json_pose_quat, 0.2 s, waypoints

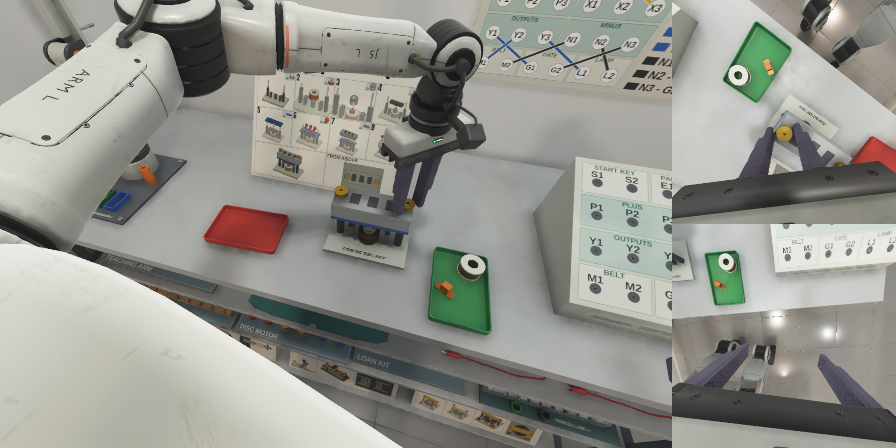R 350 -267 254, 0 0 -100, 0 -100 0, 128. L 544 109 141, 0 0 -100, -83 55 0, 37. Base. Head 29 49. Camera 138 38 532, 57 32 -76, 49 -87 0
{"right": {"position": [0.350, -0.267, 0.254], "rotation": [0.000, -1.000, 0.000, 0.000], "gripper": 0.128}, "left": {"position": [0.544, 0.109, 0.141], "rotation": [0.002, -0.472, 0.882, 0.000], "gripper": 0.037}, "base": [0.000, 0.000, 0.000], "head": [0.513, 0.860]}

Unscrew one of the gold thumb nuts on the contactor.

{"left": {"rotation": [0.002, -0.245, 0.970, 0.000]}, "head": [0.512, 0.859]}
